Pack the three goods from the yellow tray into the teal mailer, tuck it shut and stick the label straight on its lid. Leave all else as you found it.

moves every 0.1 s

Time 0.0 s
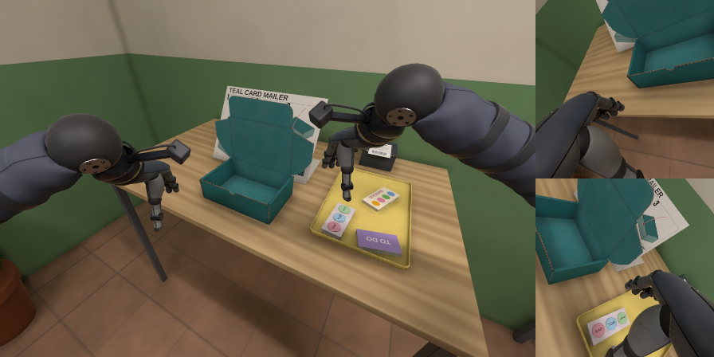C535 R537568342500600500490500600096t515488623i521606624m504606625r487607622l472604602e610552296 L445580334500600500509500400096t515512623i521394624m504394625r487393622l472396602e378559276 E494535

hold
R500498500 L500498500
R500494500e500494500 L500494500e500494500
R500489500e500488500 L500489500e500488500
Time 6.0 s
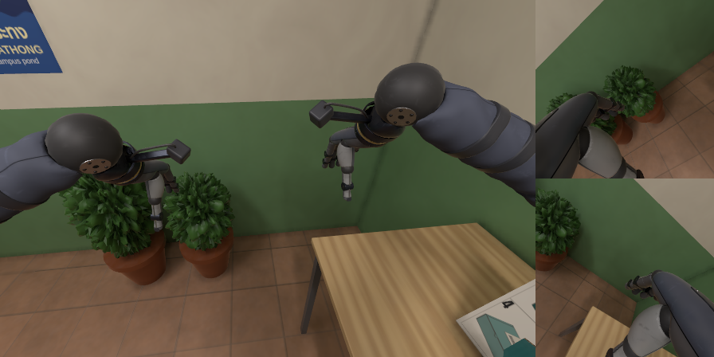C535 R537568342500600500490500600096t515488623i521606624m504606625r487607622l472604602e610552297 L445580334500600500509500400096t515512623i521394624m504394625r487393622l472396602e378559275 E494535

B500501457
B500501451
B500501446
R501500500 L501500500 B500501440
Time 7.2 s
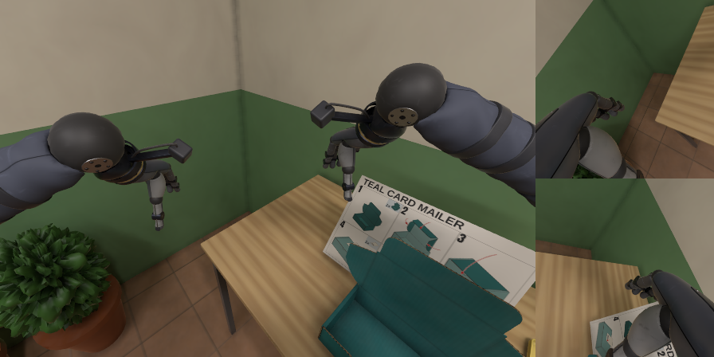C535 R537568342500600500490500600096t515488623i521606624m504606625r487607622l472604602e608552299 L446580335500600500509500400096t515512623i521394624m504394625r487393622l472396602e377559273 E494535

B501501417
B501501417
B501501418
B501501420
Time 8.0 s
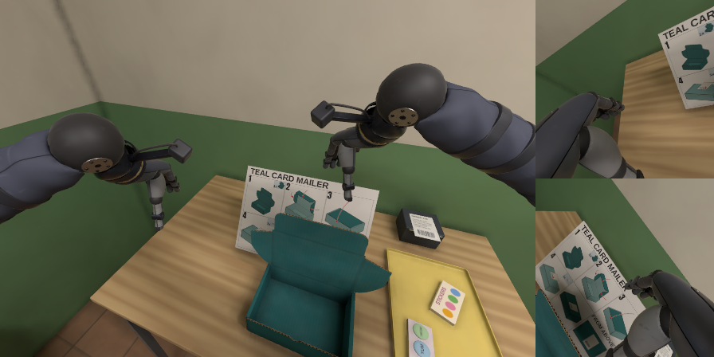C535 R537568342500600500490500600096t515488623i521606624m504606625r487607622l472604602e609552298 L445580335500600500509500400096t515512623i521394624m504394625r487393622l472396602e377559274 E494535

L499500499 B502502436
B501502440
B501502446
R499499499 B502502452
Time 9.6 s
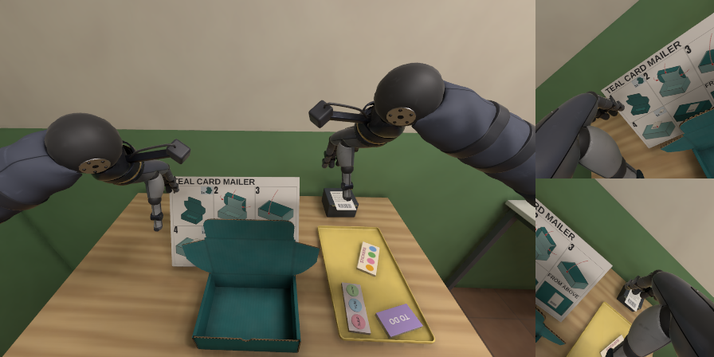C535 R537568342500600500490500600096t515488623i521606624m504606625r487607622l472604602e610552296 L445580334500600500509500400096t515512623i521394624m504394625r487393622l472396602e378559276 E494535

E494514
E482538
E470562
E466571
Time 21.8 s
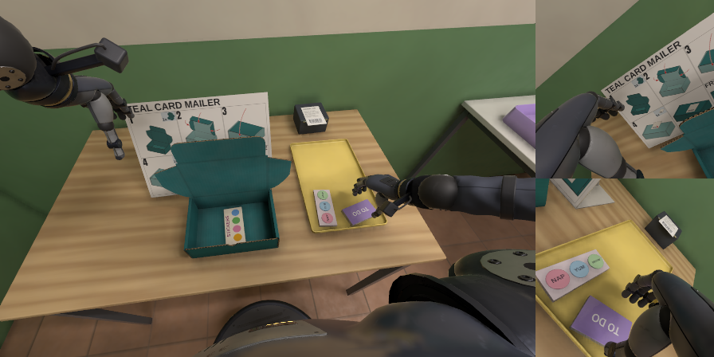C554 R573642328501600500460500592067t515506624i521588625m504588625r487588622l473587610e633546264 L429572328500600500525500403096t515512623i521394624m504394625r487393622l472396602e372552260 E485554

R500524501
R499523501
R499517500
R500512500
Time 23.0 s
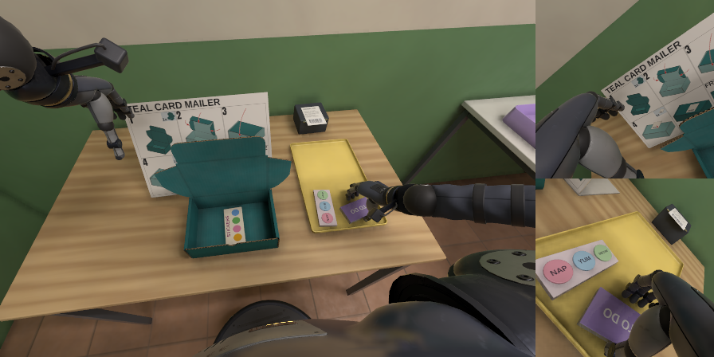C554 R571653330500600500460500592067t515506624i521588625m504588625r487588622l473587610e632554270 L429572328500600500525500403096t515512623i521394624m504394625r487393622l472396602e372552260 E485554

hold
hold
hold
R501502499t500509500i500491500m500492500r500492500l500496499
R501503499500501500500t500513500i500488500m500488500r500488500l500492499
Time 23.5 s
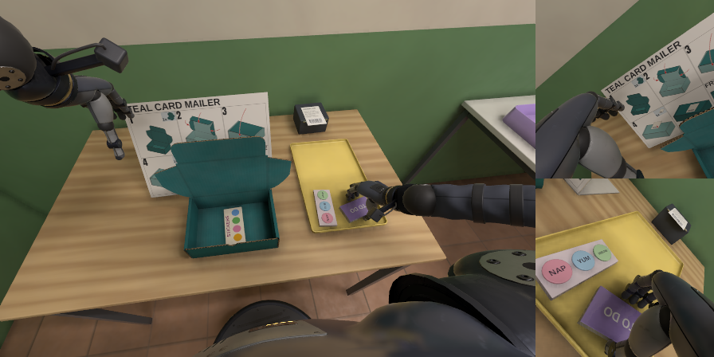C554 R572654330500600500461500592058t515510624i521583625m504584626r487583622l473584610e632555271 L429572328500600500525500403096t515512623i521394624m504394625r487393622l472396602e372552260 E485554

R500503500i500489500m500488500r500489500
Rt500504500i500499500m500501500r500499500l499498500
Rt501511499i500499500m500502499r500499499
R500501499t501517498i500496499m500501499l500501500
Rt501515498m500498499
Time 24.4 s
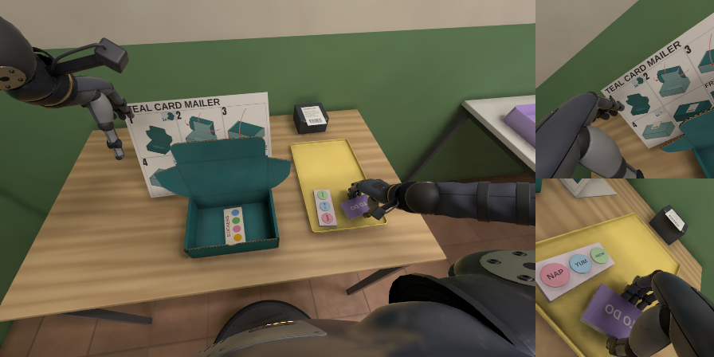C554 R572649330500600500461500592053t516513624i521581625m504582625r488582622l472578609e632552269 L429572328500600500525500403096t515512623i521394624m504394625r487393622l472396602e372552260 E485554

R499463500
R500476499
R500492499
R500499500
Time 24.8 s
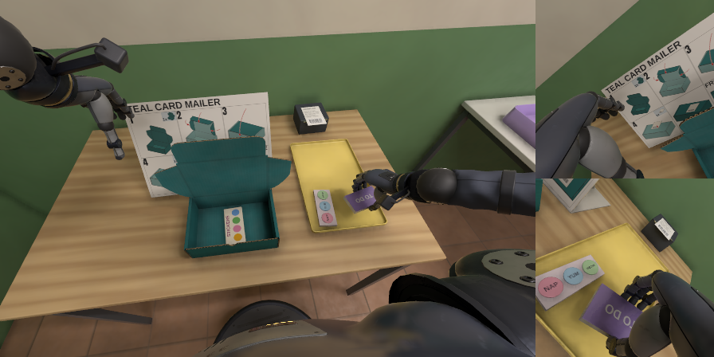C554 R572639330501600500461500592053t516513624i521581625m504582625r488582622l472578610e633547265 L429572328500600500525500403096t515512623i521394624m504394625r487393622l472396602e372552260 E485554

hold
R497499499500498501500
R482495494500490501500
R466491489500481500500
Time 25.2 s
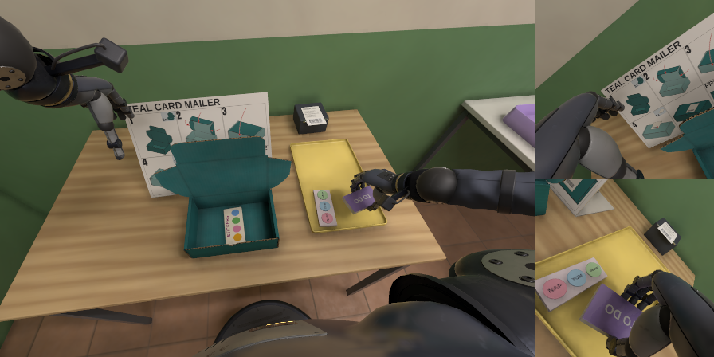C554 R568638329500600500455499589053t516513624i521581625m504582625r488582622l472578610e633547265 L429572328500600500525500403096t515512623i521394624m504394625r487393622l472396602e372552260 E485554

R459490486500476499500
R459490485500476500500
R459489485500476500500
R459489486500476500500
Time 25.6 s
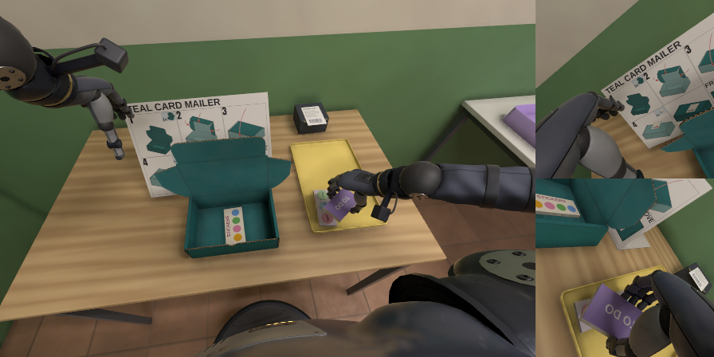C554 R550634323500600500427500568053t516513624i521581625m504582625r488582622l472578610e632552270 L429572328500600500525500403096t515512623i521394624m504394625r487393622l472396602e372552260 E485554

R458489486500476500500
R458489486500476500500e490520525
R455490487500476500500e484523532
R451491489500477500500
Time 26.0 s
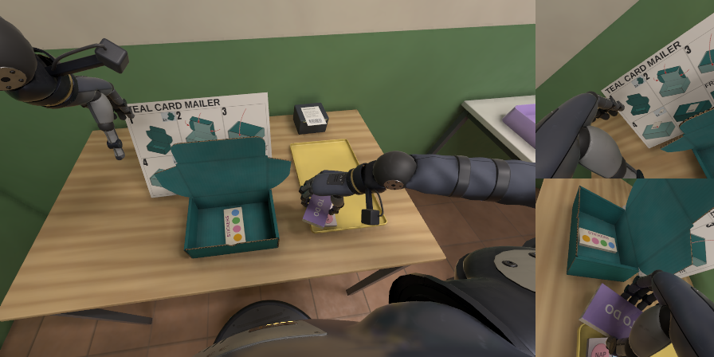C554 R531629317500600501407500537053t516513624i521581625m504582625r488582622l472578610e627562282 L429572328500600500525500403096t515512623i521394624m504394625r487393622l472396602e372552260 E485554

R448494490499479500500
R447495495500482501500
R446497498500486501500
R446499500500488500500
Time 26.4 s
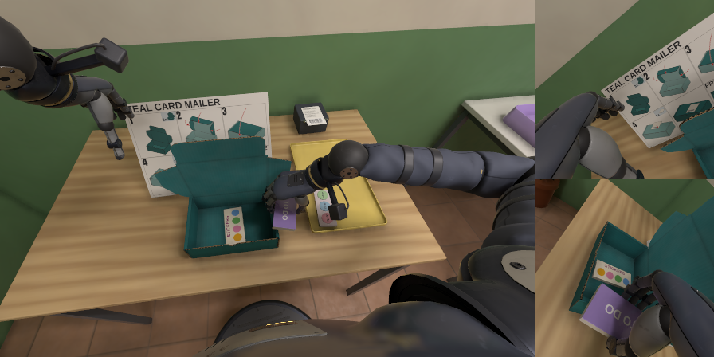C554 R508627314500600500400500510053t516513624i521581625m504582625r488582622l472578610e611576300 L429572328500600500525500403096t515512623i521394624m504394625r487393622l472396602e372552260 E485554

R446500501500488500500
R446501501500489500500
R447505501500490500500
R451510502500490501500e451510520
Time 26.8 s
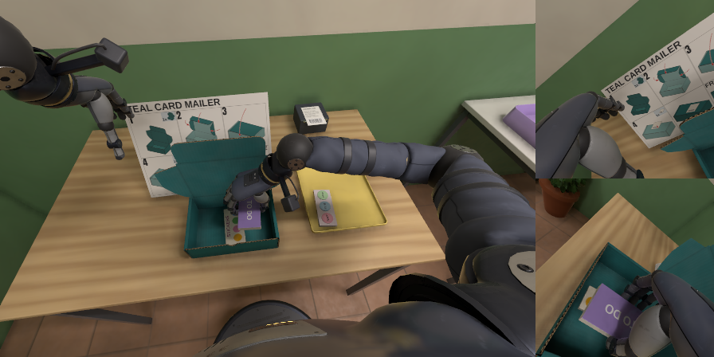C554 R484628315501600500400501492053t516513624i521581625m504582625r488582622l472578610e587585314 L429572328500600500525500403096t515512623i521394624m504394625r487393622l472396602e372552260 E485554

R465523503500493501500
R479535504501496501500
R491541504501498501500
R499540504
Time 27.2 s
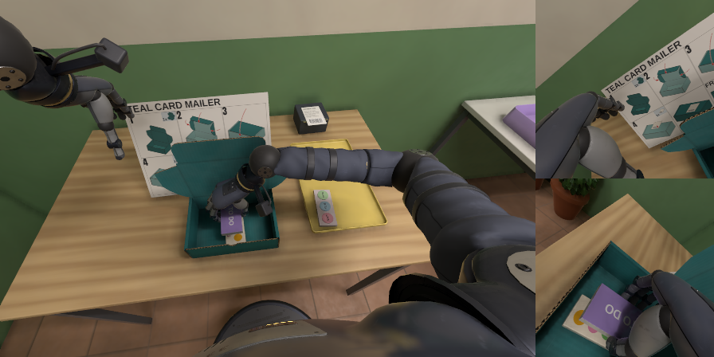C554 R473642316500600500401500484053t516513624i521581625m504582625r488582622l472578610e575591316 L429572328500600500525500403096t515512623i521394624m504394625r487393622l472396602e372552260 E485554

R501531502m499496500
R501519501
R500509500
hold
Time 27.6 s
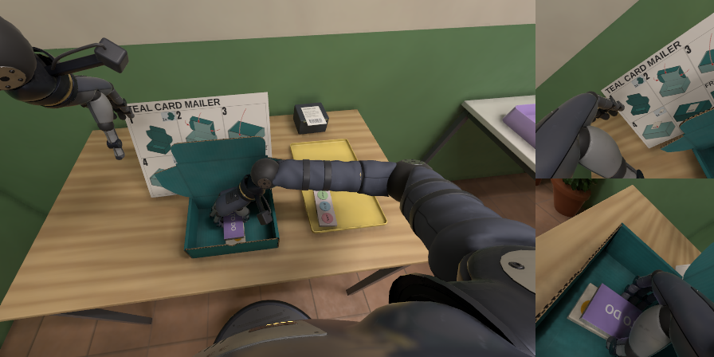C554 R473651317500600500401500484053t515513624i521581625m503582625r488582622l472578610e575595313 L429572328500600500525500403096t515512623i521394624m504394625r487393622l472396602e372552260 E485554

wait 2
Rt500511499i500494500
R500499500t500504500i500498500m500499500r500499500
Rt500499500i500501500m500501500r500501500l500501500
R500496500t500498500i500502500m500502500r500503500l500503500
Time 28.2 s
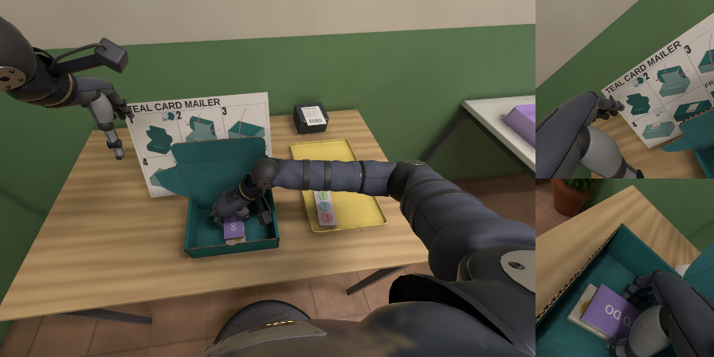C554 R473651317500600501401500484056t515511624i521582625m503582626r487582622l472578610e575595313 L429572328500600500525500403096t515512623i521394624m504394625r487393622l472396602e372552260 E485554

R501485499t500497500i500503500m500504500r500504500l500504500
R501472498500501500500t500496500i500504500m500505500r500505500l500504500
R502460496500502500500t500493500i500506500m500506500r500506500l500511499
R507454494500502500500
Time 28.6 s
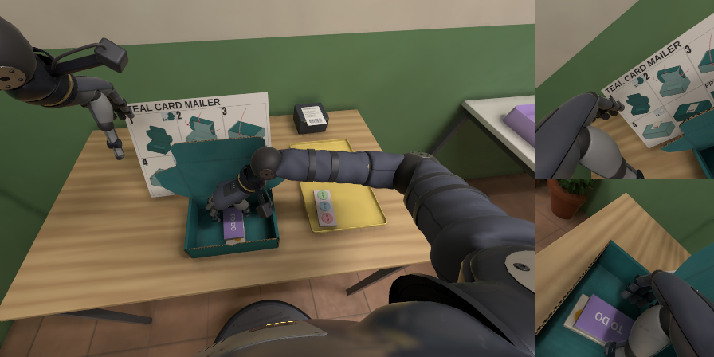C554 R474637316499600501401500486068t515506624i521588625m503588626r487589622l472589609e576591315 L429572328500600500525500403096t515512623i521394624m504394625r487393622l472396602e372552260 E485554

R522461494500502499500t500497500e522478503
R538474496499502499500m501501500
R548486498499502500500
R553495498
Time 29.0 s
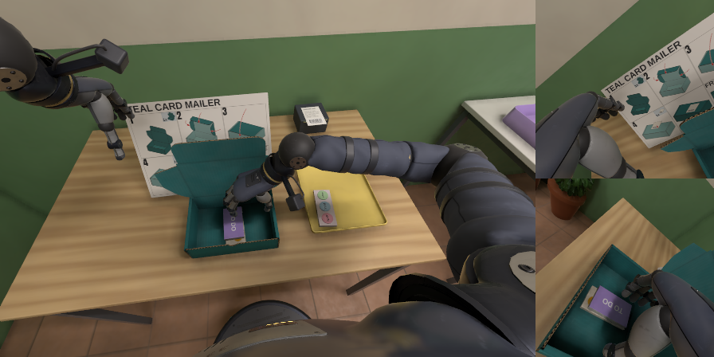C554 R491627314500600501401500489071t515504624i521589625m504590626r487590622l472592608e591583313 L429573328500600500525500403096t515512623i521394624m504394625r487393622l472396602e372552260 E485554

R554500498500501500500
R553501499
R552502501499501499500
R552504504499502499500
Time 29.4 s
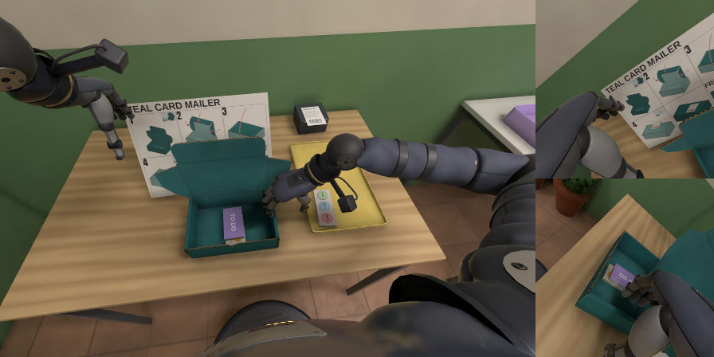C554 R515628314500600500400500491071t515504624i521589625m504590626r487590622l472592608e612575299 L429573328500600500525500403096t515512623i521394624m504394625r487393622l472396602e372552260 E485554

R550509511500502500500
R547514517500502500500
R542519524500503500500
R538523528500503500500
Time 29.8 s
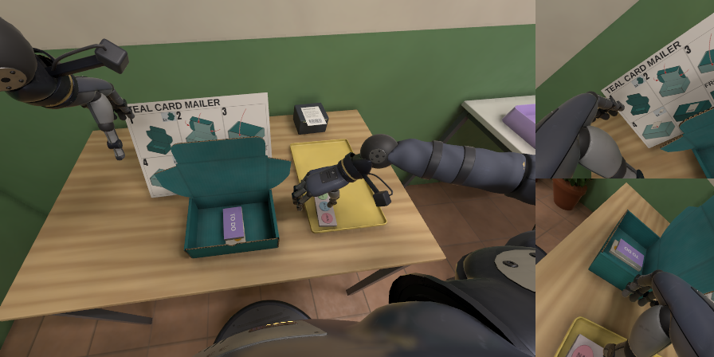C554 R534635323499600501400499495071t515504624i521589625m504590626r487590622l472592608e623567287 L429573328500600500525500403096t515512623i521394624m504394625r487393622l472396602e372552260 E485554

R536525530500503499500
R533523529500503499500
R521514518
hold
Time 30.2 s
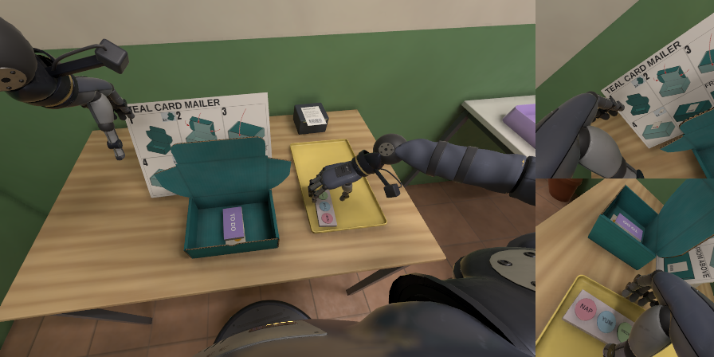C554 R546642332500600500400500498071t515504624i521589625m504590626r487590622l472592608e624568285 L428573328500600500525500403096t515512623i521394624m504394625r487393622l472396602e372552260 E485554

hold
R499500499
R499502500
R499512499
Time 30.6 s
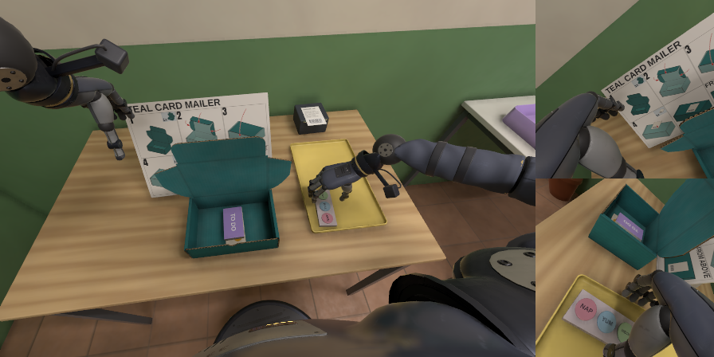C554 R546643332500600501400500498071t515504624i521589625m504590626r487590622l472592608e624568285 L429573328500600500525500403096t515512623i521394624m504394625r487393622l472396602e372552260 E485554

R499522499499500500500e496506505
R499522499
R499517500
R500514499
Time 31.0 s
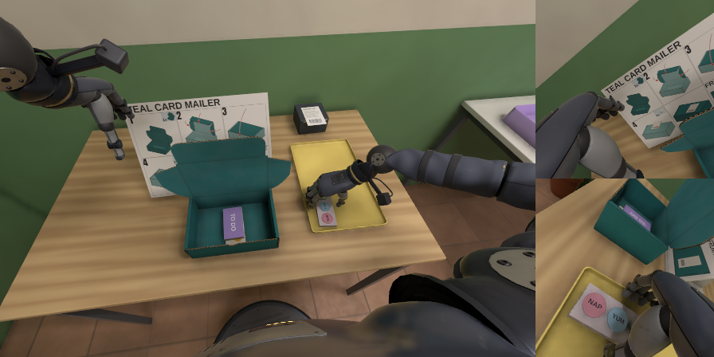C554 R545652332500600499400500498071t515504624i521589625m504590626r487590622l472592608e622571287 L429573328500600500525500403096t515512623i521394624m504394625r487393622l472396602e372552260 E485554

R500511499
R500506500
hold
hold
Rt500505500i500495500m499496500r500496500l500496501
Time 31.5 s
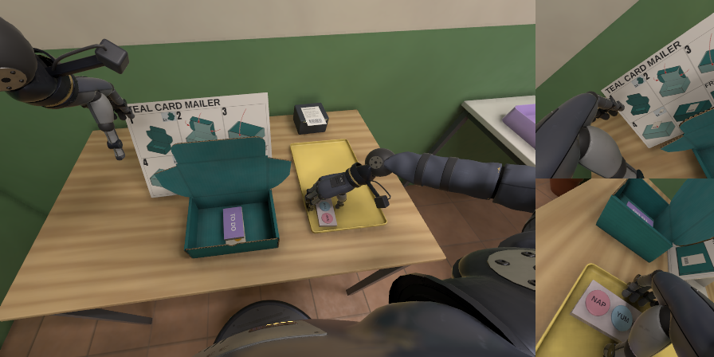C554 R545654332500600500400500498071t515504624i521589625m504590625r487590622l472591608e622572287 L429573328500600500525500403096t515512623i521394624m504394625r487393622l472396602e372552260 E485554

Rt500512500i500487500m500488500r500488500l500488501
Rt500512500m500488500r500488500l500488500
Rt500511500i500489500m500488500r500488500l500490499
Rt500501500i500499500m500501500r500496500l500497500
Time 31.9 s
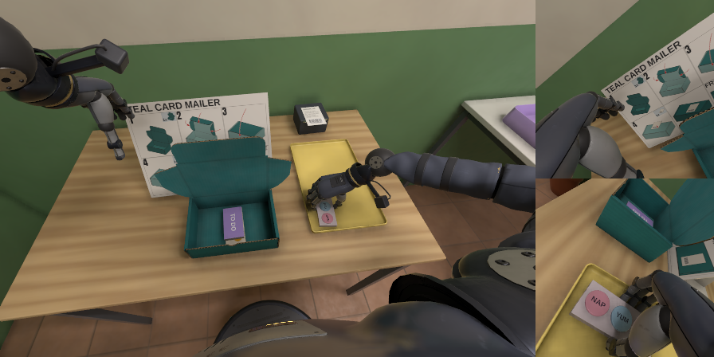C554 R545654332500600500400500498051t515512625i521578626m504578626r487577622l472577609e622572287 L429573328500600500525500403096t515512623i521394624m504394625r487393622l472396602e372552260 E485554

Rt500507500i500498500r500499500
Rt500514498i500495499m500502499r500499499l500501500
Rt500516498m500499499
Rt500516498i499491499m500495499l500499500
Ri499490499r500498500l500498500
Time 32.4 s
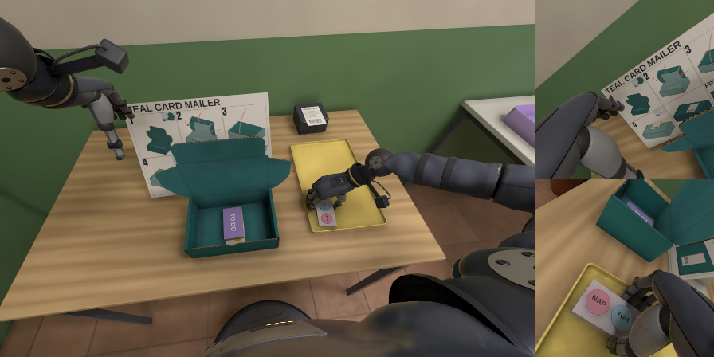C554 R545654332500600500400500498050t516514624i521579625m504580625r487579621l472577609e622572287 L429573328500600500525500403096t515512623i521394624m504394625r487393622l472396602e372552260 E485554

R500498499
R500489500i500490499
R500478500
R500467500
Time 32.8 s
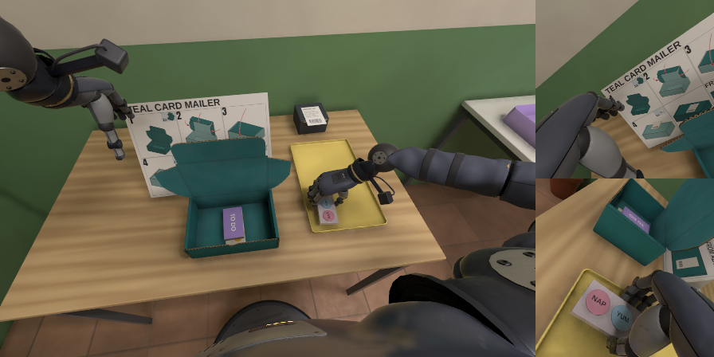C554 R545648331500600500400500498050t515514624i521579625m504579625r487579622l472576609e623570286 L429573328500600500525500403096t515512623i521394624m504394625r487393622l472396602e372552260 E485554

R500463500
R500476500
R499492500
hold
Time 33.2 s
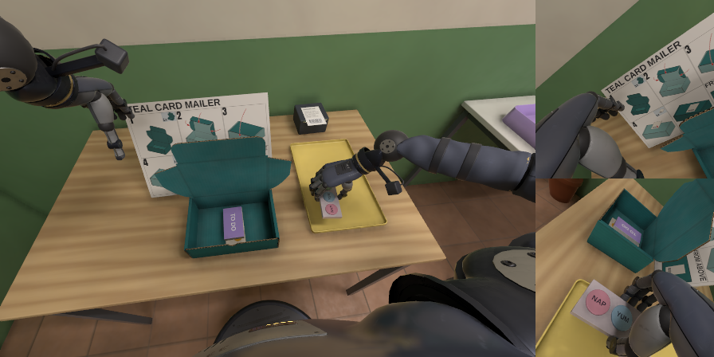C554 R545639332500600500400500498050t515514624i521579625m504579625r487579622l472576609e624566285 L429573328500600500525500403096t515512623i521394624m504394625r487393622l472396602e372552260 E485554

hold
R484491486500498500500
R467481472500497500500
R459478468500497500500
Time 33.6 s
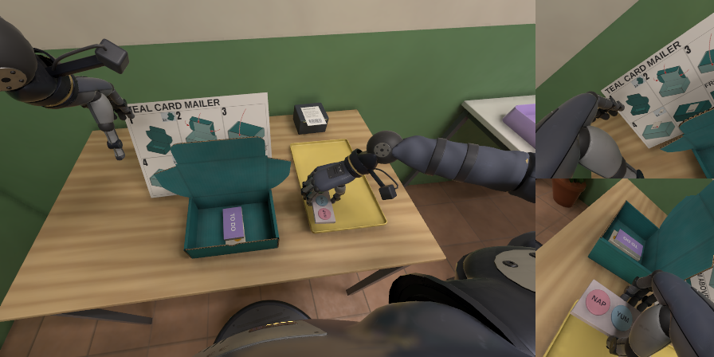C554 R536634324500600500400500495050t515514624i521579625m504579625r487579622l472576609e624566286 L429573328500600500525500403096t515512623i521394624m504394625r487393622l472396602e372552260 E485554

R458480470500497500500
R454483476500496500500e483512523
R451487482500496500500e474516531
R448493490500497501500e466520535
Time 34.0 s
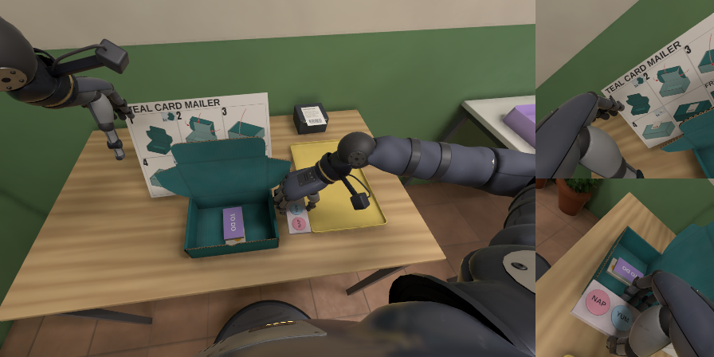C554 R515628314501600500401501490050t515514624i521579625m504579625r487579622l472576609e616572295 L429573328500600500525500403096t515512623i521394624m504394625r487393622l472396602e372552260 E485554

R446497496500498501500
R445499499500498500500
R444500500500498500500
R445501501500498500500
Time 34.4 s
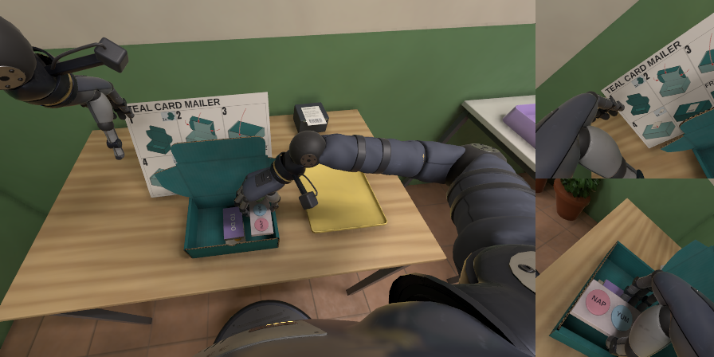C554 R491627314501600500401501487050t515514624i521579625m504579625r487579622l472576609e596581311 L429572328500600500525500403096t515512623i521394624m504394625r487393622l472396602e372552260 E485554

R448504501500498501500
R456515501500498501500
R467528502
R482537503501499501500
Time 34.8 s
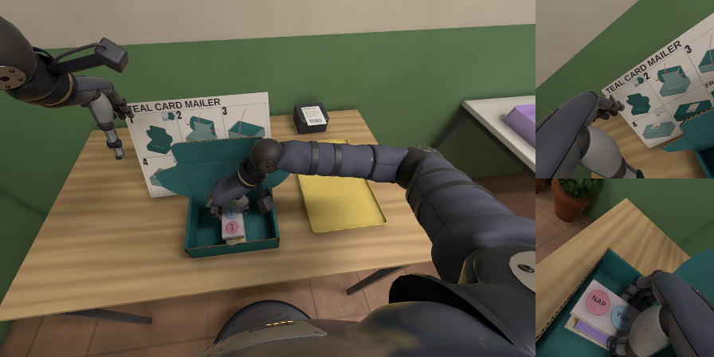C554 R473636315500600499401500484050t515514624i521579625m504579625r487579622l472576609e577588317 L429572328500600500525500403096t515512623i521394624m504394625r487393622l472396602e372552260 E485554

R495539503t499515498r501498500
R502531502
R502520501500500500500
R501510500e500500499
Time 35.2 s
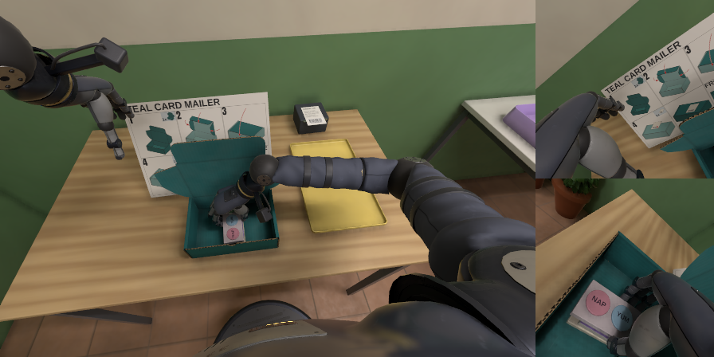C554 R473648316500600500401500484050t515514624i521579625m504579625r488580622l472576609e575594314 L429572328500600500525500403096t515512623i521394624m504394625r487393622l472396602e372552260 E485554

hold
hold
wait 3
Rt500507499i500495499m500498500r500499500
R500499500t501500500i500499500m500499500r500499500
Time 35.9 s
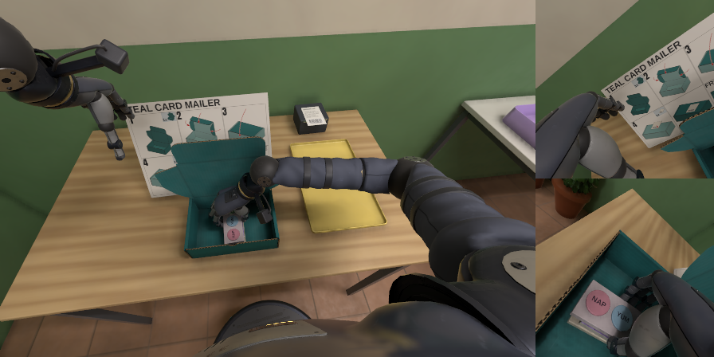C554 R473648316500600500401500484051t515513624i521579625m504580625r488580622l472576609e575594314 L429573328500600500525500403096t515512623i521394624m504394625r487393622l472396602e372552260 E485554

R500498500t500499500i500502500m500502500r500502500l500502500
R500495500t500498500i500503500m500503500r500503500l500503500
R500485499t500497500i500504500m500505500r500505500l500505500
R500473497t500493500i500508500m500508500r500508500l500511500
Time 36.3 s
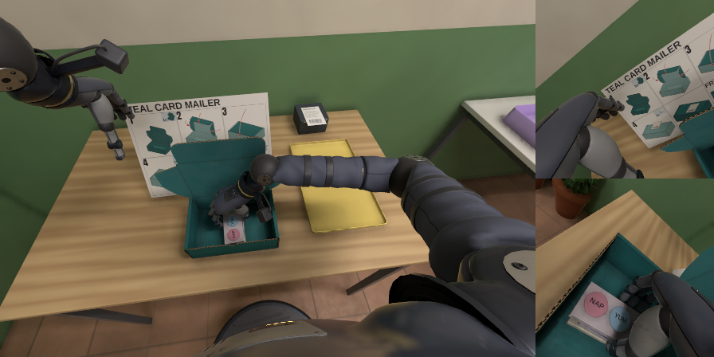C554 R473645316500600500401500484057t515511624i521582625m504583625r488583622l472579609e575592315 L429573328500600500525500403096t515512623i521394624m504394625r487393622l472396602e372552260 E485554

R502461492t500486500i500515500m500515500r500515500l501516498
R505454485t500480499i500520499m500520500r500519500l500518495
R508454477t500483498i500516498m500516500l501512495
R510461473r500509499l500509495
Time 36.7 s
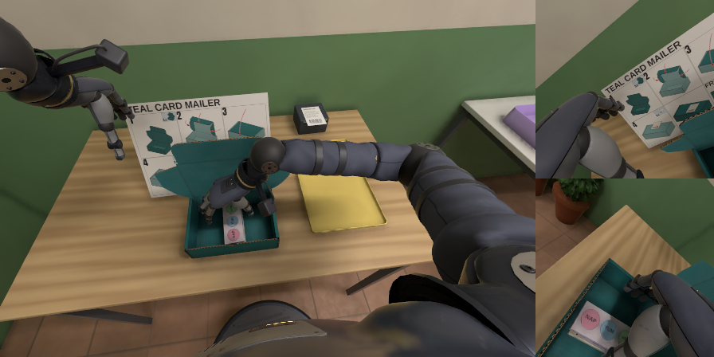C554 R475627309500600500401500484096t515490624i521603625m504603625r488602622l472599605e578586318 L429573328500600500525500403096t515512623i521394624m504394625r487393622l472396602e372552260 E485554

R507477481t500497499
Ri500501500l499504498
Rr500501500
R500501501
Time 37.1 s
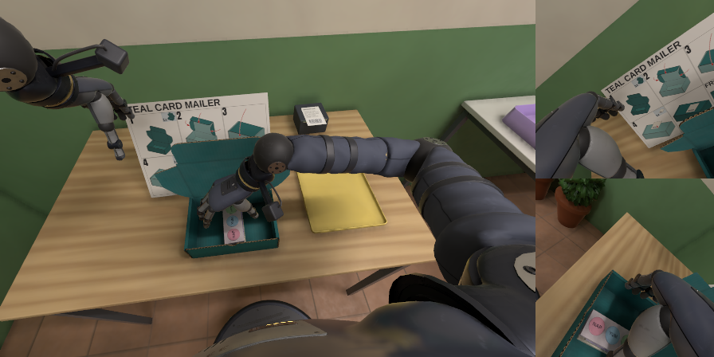C554 R477621305500600500401500484096t515487623i521606624m504606625r487606621l472603603e579584318 L429573328500600500525500403096t515512623i521394624m504394625r487393622l472396602e372552260 E485554

hold
hold
hold
hold
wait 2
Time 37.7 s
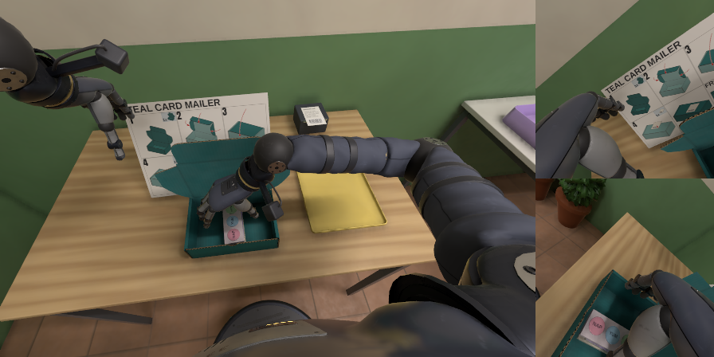C554 R477621305500600500401500484096t515487623i521606624m504606625r487607622l472604602e579584318 L429573328500600500525500403096t515512623i521394624m504394625r487393622l472396602e372552260 E485554

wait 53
B499500499
B490500496
B476500490
B462501483
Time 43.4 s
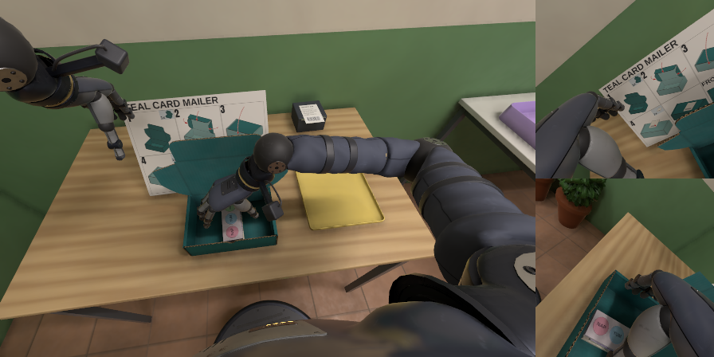C554 R477621304500600499401500484096t515487623i521606624m504606625r487607622l472604602e579584316 L429573327500600499525499403096t515512623i521394624m504394625r487393622l472396602e373552258 E485554

R502497494 B451501478
L503497495 B446501477
B446501478
B453501479
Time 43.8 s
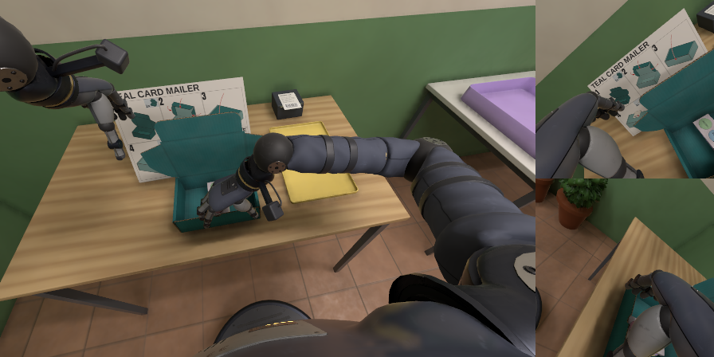C554 R477621305500600500401500484096t515487623i521606624m504606625r487607622l472604602e578584319 L429572328500600500525500403096t515512623i521394624m504394625r487393622l472396602e371552261 E485554

R499501502 B464501484
B478500491
hold
hold
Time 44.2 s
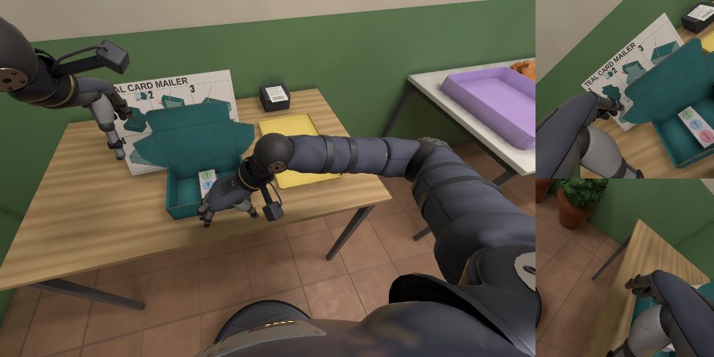C554 R477621305500600500401500484096t515487623i521606624m504606625r487607622l472604602e578584319 L429572328500600500525500403096t515512623i521394624m504394625r487393622l472396602e371552261 E485554

hold
hold
hold
hold
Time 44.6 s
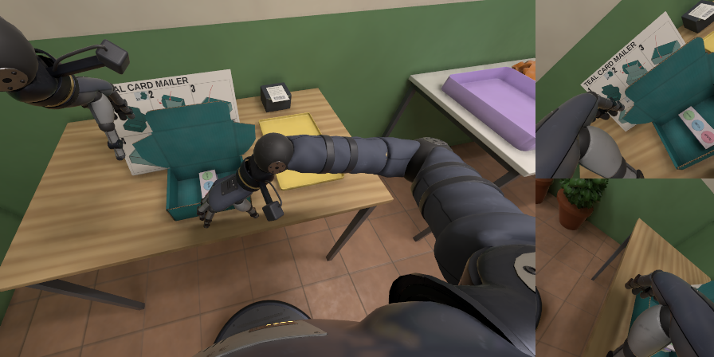C554 R477621305500600500401500484096t515487623i521606624m504606625r487607622l472604602e579584318 L429573328500600500525500403096t515512623i521394624m504394625r487393622l472396602e372552260 E485554

hold
hold
hold
hold
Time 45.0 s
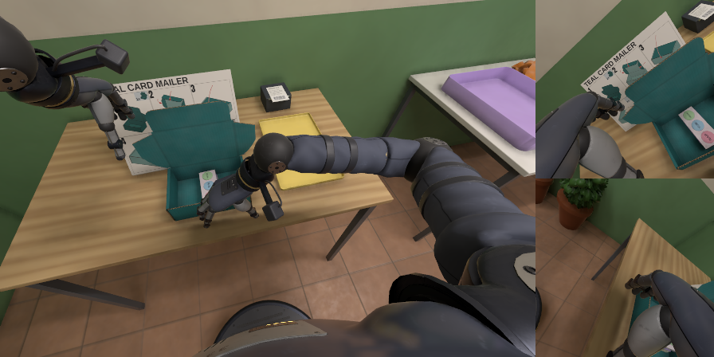C554 R477621305500600500401500484096t515487623i521606624m504606625r487607622l472604602e579584318 L429573328500600500525500403096t515512623i521394624m504394625r487393622l472396602e372552260 E485554

hold
hold
hold
hold
